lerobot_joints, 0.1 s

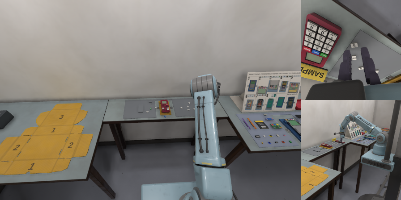R joints 7 62 -28 73 16 61 78, 654 -228 847, 1 0 -100, -69 72 0, 18. Torso joints 542. Camera 23 181 1536, 73 -4 -68, -5 -100 0
{"j1.pos": 6.6, "j2.pos": 62.4, "j3.pos": -28.0, "j4.pos": 72.9, "j5.pos": 15.9, "j6.pos": 60.9, "j7.pos": 78.4, "grip.pos": 25, "t1.pos": 542.5}

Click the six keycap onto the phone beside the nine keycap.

{"j1.pos": 6.8, "j2.pos": 64.3, "j3.pos": -27.7, "j4.pos": 71.4, "j5.pos": 15.9, "j6.pos": 60.9, "j7.pos": 78.4, "grip.pos": 25, "t1.pos": 542.5}
